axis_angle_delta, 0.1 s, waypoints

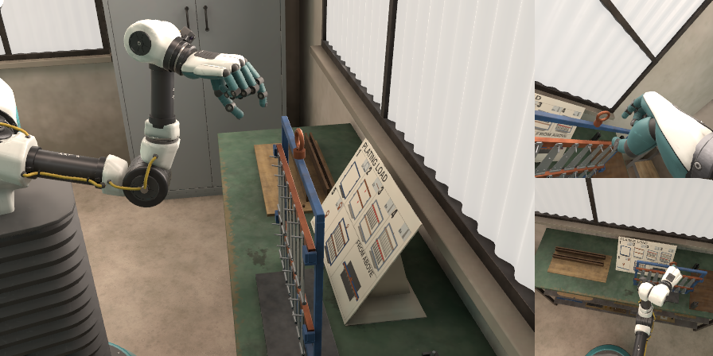R 517 -442 1301, 38 -33 -87, 65 -57 50, 25, tips 15 19 124, 15 75 126, 7 44 75, -10 40 66, -21 39 60. Base. Camera 193 -1334 1681, 32 81 -49, 92 -38 -3

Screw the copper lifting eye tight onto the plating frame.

done
